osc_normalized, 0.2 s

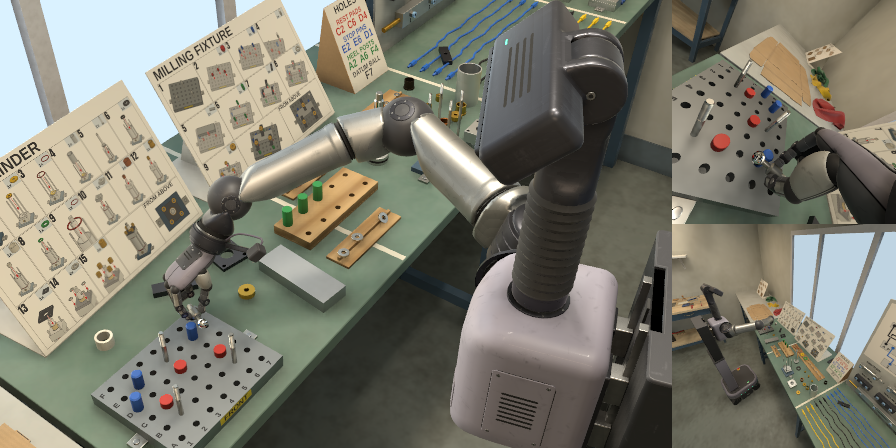R 571 -84 904, -6 5 -100, 61 79 0, 4, tips 13 27 104, 14 49 105, 5 38 53, -8 36 47. Base. Camera 54 645 1819, 26 -72 -65, -94 -34 -1

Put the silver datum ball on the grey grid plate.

[-0.067, 0.114, 0.048, -0.019, -0.026, -0.001, 1.00, 0.007, 0.025, -0.013, 0.003, -0.024, -0.015, 0.000, 0.000, 0.000, 0.000, 0.000, 0.000, 0.000, 0.000, 0.000]
